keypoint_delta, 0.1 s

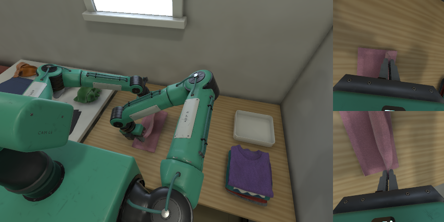R -169 781 462, 31 95 2, 92 -29 -28, 4. L -106 778 686, 37 92 11, 89 -32 -32, 4. Base. Camera 871, -4 77 64, 100 5 0

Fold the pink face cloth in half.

R477517507519494495510494497 L476518508510495496519495494 B500500500
